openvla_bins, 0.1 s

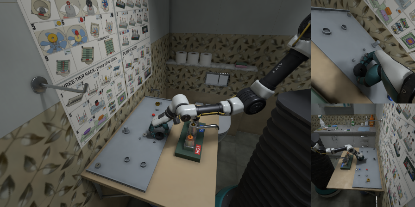R 19 169 854, 3 84 55, -100 -2 9, 40, tips 15 17 124, 24 73 125, 7 72 125, -9 40 59, -21 40 53. Base. Camera 638, -3 -84 -55

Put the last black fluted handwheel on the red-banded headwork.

132 123 121 128 123 124 66 128 128 128 128 128 128 128 128 128 128 128 127 128 128 128 128 128 128
